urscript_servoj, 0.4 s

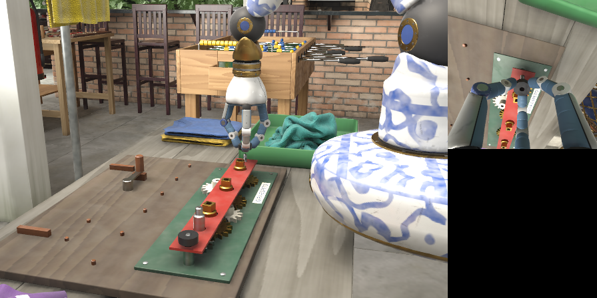R joints 60 36 35 122 -39 33 -160, 394 -191 98, 0 0 -100, -96 27 0, 23, tips 0 -19 146, 17 10 146, -17 10 146. Torso joints 569. Base. Camera 170 784 397, 26 -92 -30, -96 -27 0
servoj([1.0411, 0.6311, 0.6193, 2.1312, -0.6810, 0.5786, -2.7954])
rq_move(214)
set_thumb([0.000, -0.019, 0.146])
set_index([0.017, 0.010, 0.146])
set_middle([-0.017, 0.010, 0.146])
set_torso([0.569])
set_base([0.000, 0.000, 0.0000])

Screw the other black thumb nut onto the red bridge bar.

servoj([1.0403, 0.6463, 0.6048, 2.1329, -0.6963, 0.5500, -2.7925])
rq_move(240)
set_thumb([0.000, -0.006, 0.140])
set_index([0.002, 0.000, 0.138])
set_middle([-0.003, 0.001, 0.138])
